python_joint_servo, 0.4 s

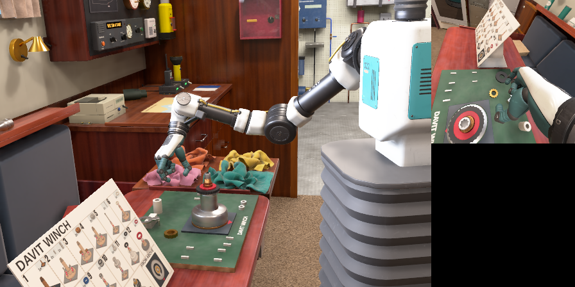R joints 34 31 72 65 -93 -37, 519 -343 181, -21 23 -95, 76 66 -1, 35, tips 15 13 111, 15 81 112, 6 44 74, -10 41 65, -21 39 59. Torso joints 405. Base. Camera 478 971 677, -6 -96 -28, -100 7 -4
arm.servo_j([0.598, 0.541, 1.260, 1.133, -1.628, -0.646])
arm.gripper.move(0.035)
arm.move_thumb(0.015, 0.013, 0.111)
arm.move_index(0.015, 0.081, 0.112)
arm.move_middle(0.006, 0.044, 0.074)
arm.move_ring(-0.010, 0.041, 0.065)
arm.move_little(-0.021, 0.039, 0.059)
torso.move(0.405)
base.move(0.000, 0.000, 0.000)

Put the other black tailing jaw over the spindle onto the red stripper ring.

arm.servo_j([0.577, 0.321, 1.263, 0.755, -1.381, -0.544])
arm.move_ring(-0.010, 0.040, 0.066)
arm.move_little(-0.021, 0.040, 0.059)
